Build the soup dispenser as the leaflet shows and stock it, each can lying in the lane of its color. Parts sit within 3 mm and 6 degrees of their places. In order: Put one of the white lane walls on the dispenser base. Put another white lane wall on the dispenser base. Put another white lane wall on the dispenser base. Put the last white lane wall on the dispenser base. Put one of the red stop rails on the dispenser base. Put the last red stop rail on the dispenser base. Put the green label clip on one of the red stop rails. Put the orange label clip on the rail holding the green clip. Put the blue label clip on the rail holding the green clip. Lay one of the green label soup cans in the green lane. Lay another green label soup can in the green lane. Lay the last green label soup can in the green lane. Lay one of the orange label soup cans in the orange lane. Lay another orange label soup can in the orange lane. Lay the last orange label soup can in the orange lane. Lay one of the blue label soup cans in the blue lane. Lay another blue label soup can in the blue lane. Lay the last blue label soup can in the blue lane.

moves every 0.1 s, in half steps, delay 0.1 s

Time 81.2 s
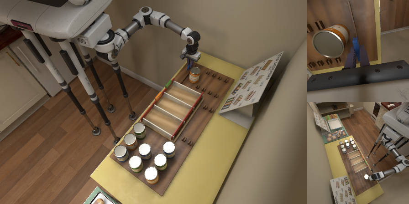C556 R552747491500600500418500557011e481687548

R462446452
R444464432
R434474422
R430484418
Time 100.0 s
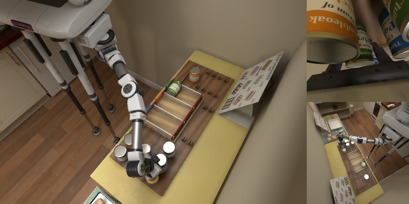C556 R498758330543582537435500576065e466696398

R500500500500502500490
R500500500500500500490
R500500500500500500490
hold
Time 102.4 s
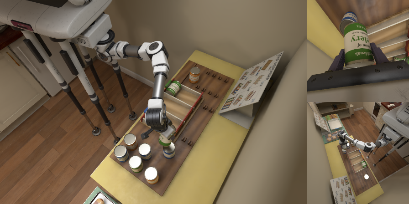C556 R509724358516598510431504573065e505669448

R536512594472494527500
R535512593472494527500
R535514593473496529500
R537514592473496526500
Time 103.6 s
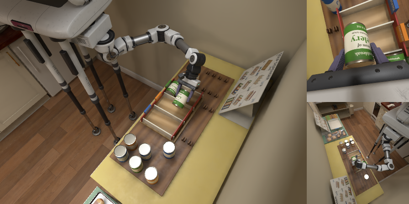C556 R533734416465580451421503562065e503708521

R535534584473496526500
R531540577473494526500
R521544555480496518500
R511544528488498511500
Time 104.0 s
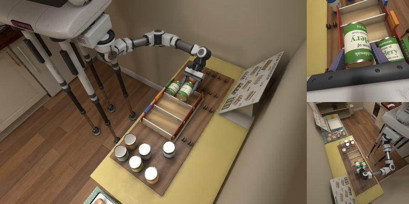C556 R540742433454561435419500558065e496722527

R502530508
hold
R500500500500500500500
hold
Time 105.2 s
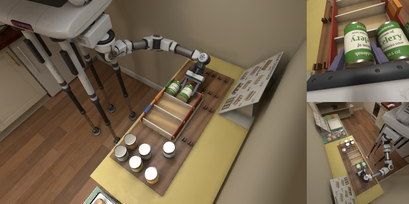C556 R541755435452558434418499558065e495728526

R500518500
R500508500
hold
hold
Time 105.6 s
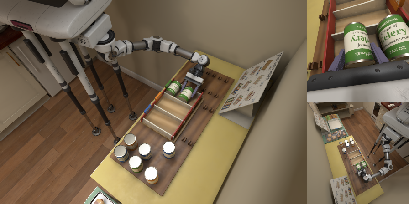C556 R541758435452557433418499558065e494730526

R500500500500500500510
R500500500500500500504
R496494502
R489478509
R483468511
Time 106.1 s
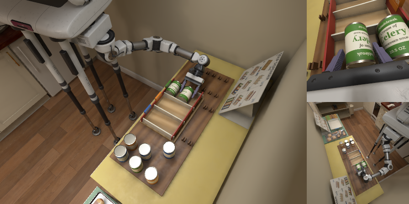C556 R540757435452557433418499558075e494729527

R482472512
R483480511
R487484509
R492482507
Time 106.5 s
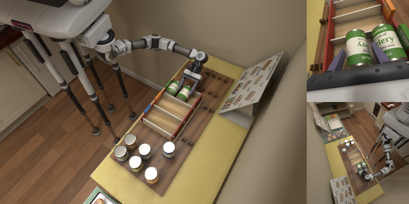C556 R537751438453558433418500558069e492728531

R495482503
R498484501
hold
R500498500
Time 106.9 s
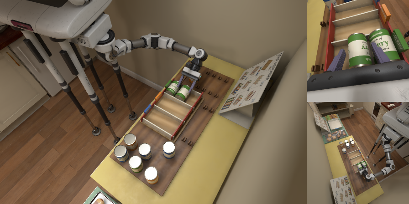C556 R536748439453558433418500558069e492727531

hold
hold
R498480496503502496500
R491462489505504493500
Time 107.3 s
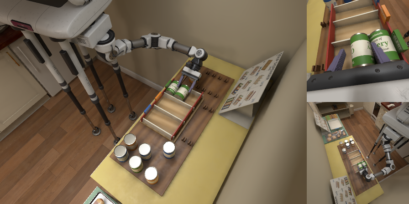C556 R536747438453558434419500558069e492726531

R475454463509508484500
R460458440514510476505
R450466422519512472500
R445474416519514472500
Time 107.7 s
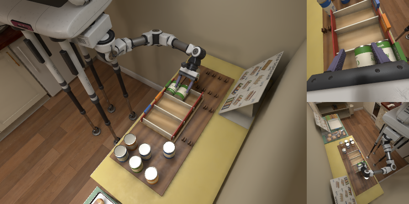C556 R529738427458571443423506564074e497717529

R444480415518514470500e538436461
R444484415518514470500
R443488413518514470500
R445490412518514470500
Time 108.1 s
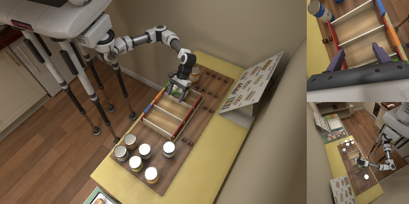C556 R517735409471586458432513573074e505703518

R445492412518512470500
R445492412519512472500
R443494413519514472500
R446494414518514470500
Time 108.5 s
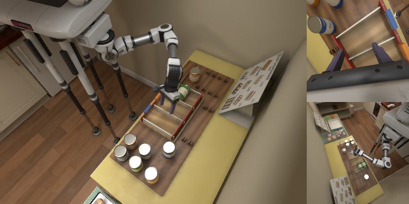C556 R505733390487595472443515581074e512689497

R447494413518514470500
R446496411518512470500
R446498411518512470500
R446498411518514470500
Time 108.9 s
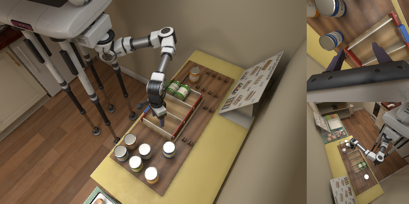C556 R493732372506599486454516588074e512676468

R446498411519514469500
R446500411519514469500
R445504409518514470500
R447506408518514470500
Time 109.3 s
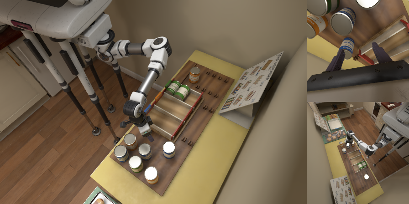C556 R482732353527596498467511594074e500669438

R448508410518514470500
R449512412518514470500
R451522415518514470500
R455532422517512472500
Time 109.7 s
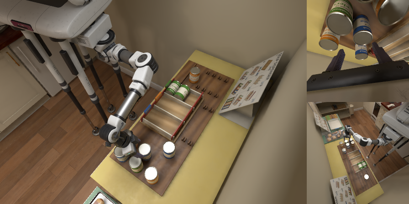C556 R471735335547588507478505597074e481671412

R471540447512510480500
R487544477507506487500
R502530495
hold
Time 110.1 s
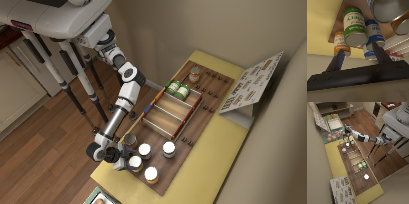C556 R467743328556582510482500598074e471678403

hold
hold
R498512501
R496526500503502501500
R496544500
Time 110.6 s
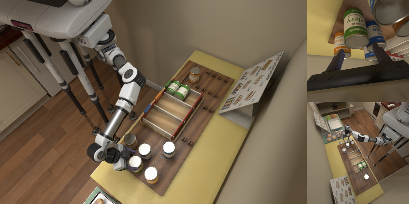C556 R466744328556582510482501598074e471679403

R498554501
R501554502
R500544500
R500528500
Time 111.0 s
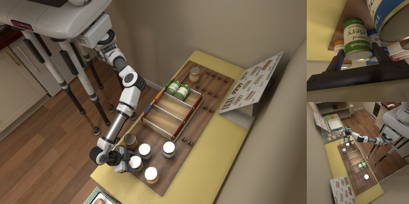C556 R466755328556582510483499599074e470684401

R500512500
R500504500
hold
R500500500500500500460
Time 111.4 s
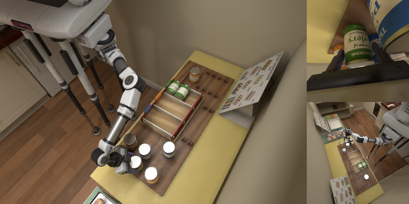C556 R466757328556582510483499599074e470685401

R500500500500500500460
R500500500500500500460
hold
R500500500500500500460
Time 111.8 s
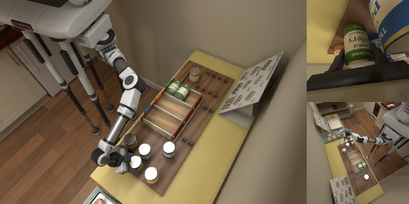C556 R466757328556582510483499599065e470685401

R500500500500500500490
R500500500500500500490
R500500500500500500490
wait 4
R500478500
R500454500
R500428500
R500412500
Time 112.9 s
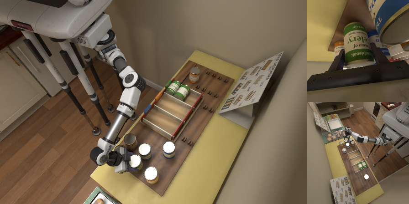C556 R466749328556582510483499599065e471681402

R499406498
R500406500
R504414503496498502500
R512424509493494508500
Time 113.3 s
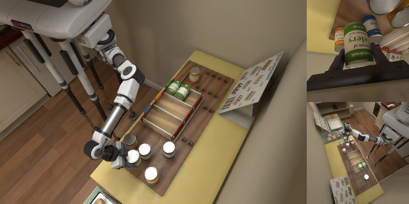C556 R466731328555583509483500599065e470671405

R534448525489490517500
R555470543486488524500
R570488553481488528500
R572498556481486531500
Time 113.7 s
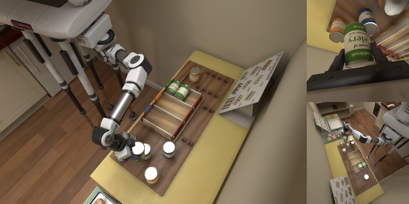C556 R476723335541591504475507597065e484666418

R571502554481486531500
R570506553482486530500
R573508553482486530500
R573508553481486531500
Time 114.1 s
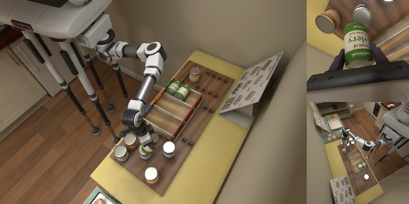C556 R492725346520598494463513592065e500669438

R572510552481486531500
R572510552481486531500
R571512550481486531500
R572512552481486531500
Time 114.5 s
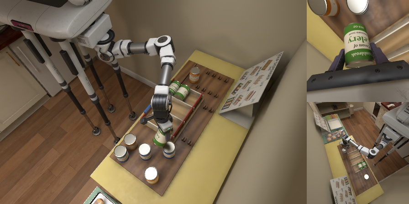C556 R507727357498598481451516586065e510678459

R572514552482486530500
R572512552481486528500
R571514550480486529500
R573514549481486531500
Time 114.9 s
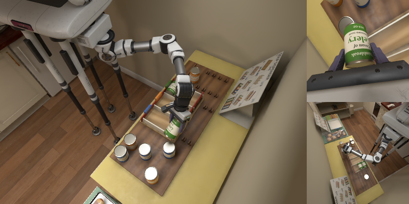C556 R522730367480592466439515578065e514689475

R573518549481486531500
R573518549481486528500
R573520549481486528500
R570520548481486531500
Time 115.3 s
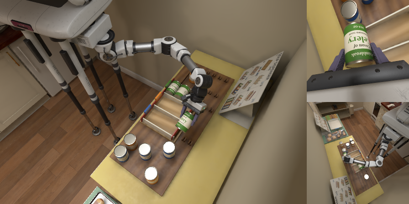C556 R538734378465580452429511569065e515702485

R570526548481486531500
R569530546482486530500
R562540541481486528500
R551550534482486526500
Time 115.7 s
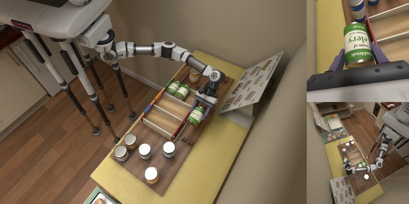C556 R552741387454563438421503561065e513713487

R529568520491492516500
R510576506
R499572498500500500500
R499556498
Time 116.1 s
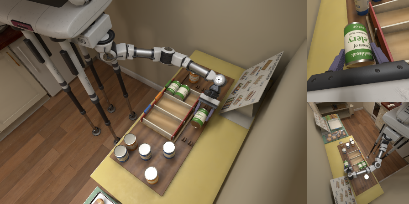C556 R555756390452557434419499558065e512722484

R500530500
hold
hold
hold
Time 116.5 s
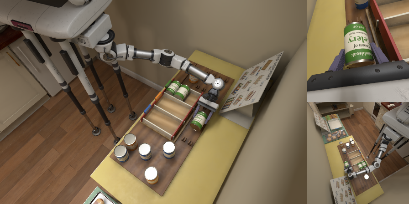C556 R555760390452557433418499558065e511723484

hold
R500504500
R500510500
R498514501
R500514500
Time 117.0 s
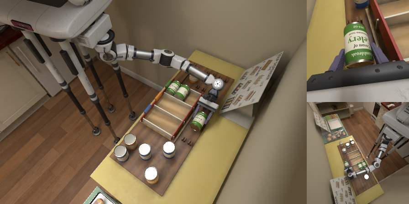C556 R556762390452557434419499558065e511724483

R501512502
R500510500
hold
hold
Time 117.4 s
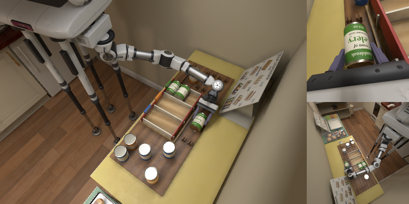C556 R556764390452557433418499558065e511725483

hold
hold
R500500500500502500510
R500500500500502500504
hold
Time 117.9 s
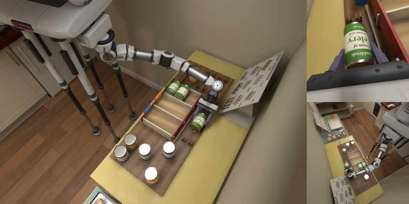C556 R556764390452557434419499559065e511725482

R498500501
hold
hold
hold
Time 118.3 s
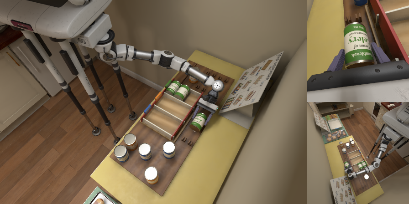C556 R555764390452557434419499559069e511725482

hold
hold
hold
hold
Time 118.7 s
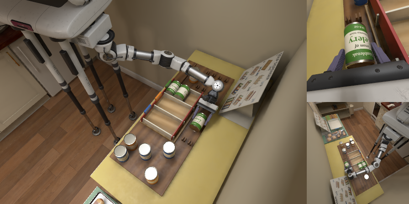C556 R555764390452557434419499559069e511725482

hold
hold
hold
hold
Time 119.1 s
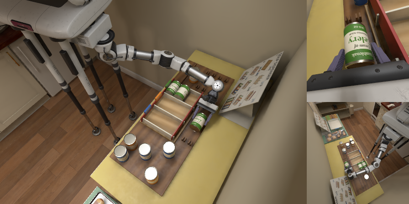C556 R555764390452557434419499559069e511725482

hold
hold
hold
hold
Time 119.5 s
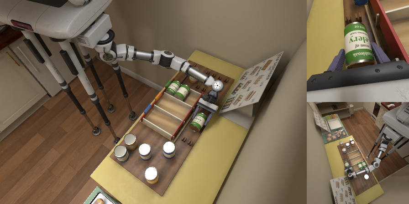C556 R555764390452557434419499559069e511725482

hold
hold
hold
hold
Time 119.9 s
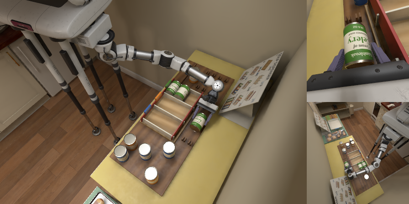C556 R555764390452557434419499559069e511725482

R500478500
R500454500
R500434500500498500500
R500432500503496501500
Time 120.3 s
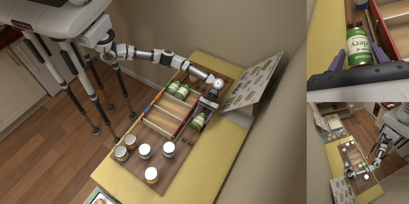C556 R555757390452557434419499558069e512722484

R502454499508488502500
R502480499515478503540
R504494500520470503540
R504496498523468504540
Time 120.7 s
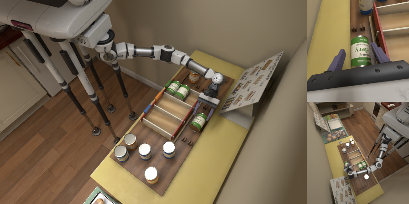C556 R556750390460563434411493546069e512718490

R502496499523468504540
R501496497523468504531
R502496499523468504500
R501496497523468505500
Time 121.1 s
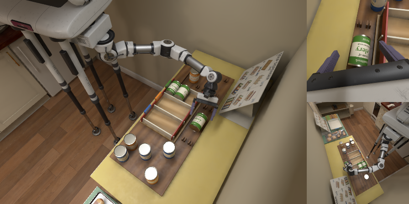C556 R556749389474574438404484522110e512712494

R501496497523468505500
R500498496524468503500
R498500496524468503500
R498498496523468504500
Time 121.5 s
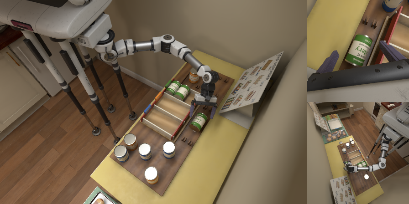C556 R556749388485583447402480496110e513703495

R499500498523468504500
R498500496523468504500
R498500496523468504500
R499502498523468504500
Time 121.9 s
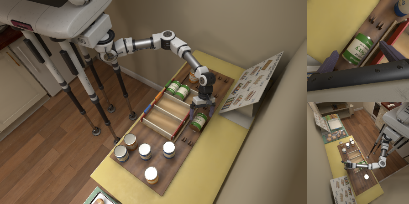C556 R556749388494591459407480470110e514694491

R496502497523468504500
R496502497525468504500
R497504499525468504500
R497506499523468504500
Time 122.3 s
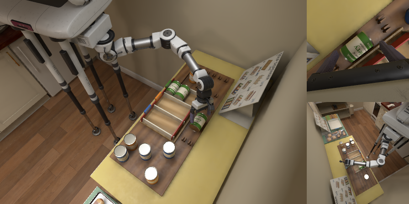C556 R555749387499597474417485446110e514687483

R498508501523468504500
R496508502523468504500
R497508504523468504500
R497508504523470504500
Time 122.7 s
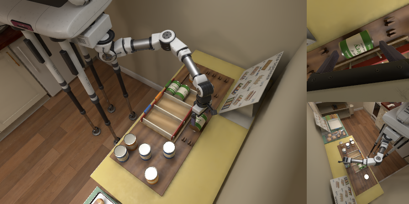C556 R555751387501600490433493426110e514683474

R499510503518476504500
R501512502512484500500
hold
hold
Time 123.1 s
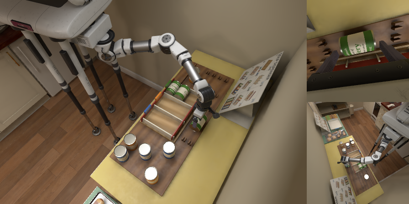C556 R555753388500600500443500418110e513683468

R498500501501500502500
hold
R500502500500500500500
hold
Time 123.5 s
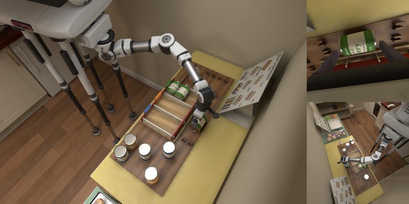C556 R554753388500600500443500418110e513683468

R500500500
hold
R498508501
R498518501
R498528501
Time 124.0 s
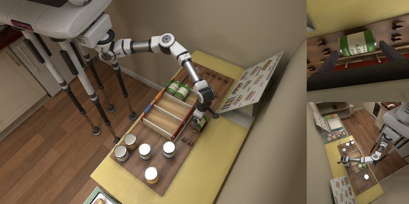C556 R554755388500600500443500418110e513684468

R500530500
R500528500
R500522500
R500516500
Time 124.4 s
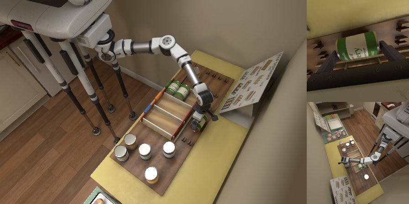C556 R554761388500600500443500418110e514687468

R500510500
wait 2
R500500500500500500460
R500500500500500500460
R500500500500500500460
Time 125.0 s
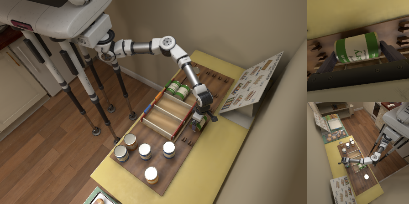C556 R554762388500600500443500418110e514687468

hold
R500500500500500500460
R499500498500500500490
R499500498500500500490
R500500500500500500490
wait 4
R499480498
R499460498
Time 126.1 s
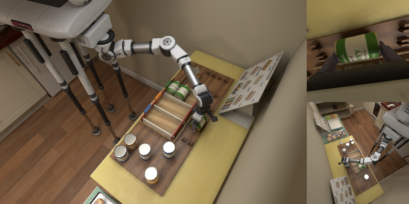C556 R554762388500600500443500418101e514687468

R500434500
R501422506
R497424524
R494438547
